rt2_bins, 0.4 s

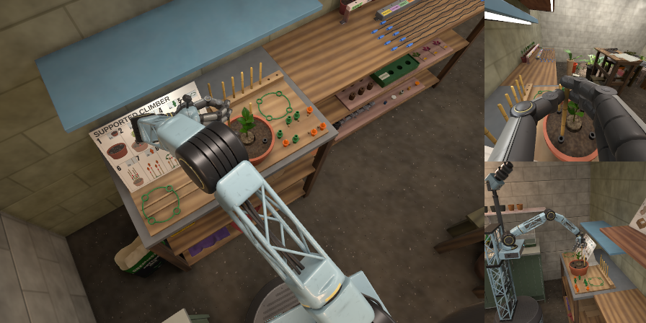R 833 -19 1132, -4 -98 -21, -100 4 2, 4, tips 0 -12 176, 30 -1 174, 0 15 179, -30 94 176. Base. Camera 209 182 2051, 40 -16 -90, -44 -90 -3

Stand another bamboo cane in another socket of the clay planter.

0 130 127 118 128 128 128 255 128 128 128 128 128 128 128 128 128 128 128 128 128 128 128
